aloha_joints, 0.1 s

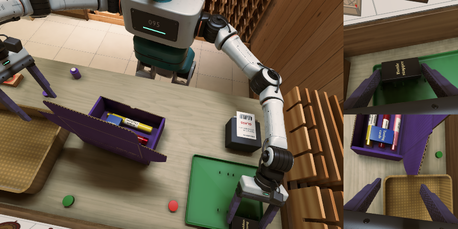R joints 107 30 -79 54 -79 98 -62, 616 -203 1042, 18 27 -94, 98 -1 19, 95. L joints 82 55 -74 51 -101 55 2, 705 546 879, 64 7 -76, 11 -99 0, 100. Torso joints 249. Base. Camera 770 248 1555, -47 -9 -88, -32 94 8
[1.440, 0.956, -1.287, 0.892, -1.763, 0.961, 0.034, 0.78, 1.871, 0.517, -1.374, 0.947, -1.387, 1.706, -1.083, 0.74, 0.249, 0.000, 0.000, 0.000]

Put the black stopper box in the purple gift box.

[1.440, 0.956, -1.287, 0.892, -1.763, 0.961, 0.034, 0.47, 1.871, 0.517, -1.374, 0.947, -1.386, 1.706, -1.083, 0.74, 0.249, 0.000, 0.000, 0.000]
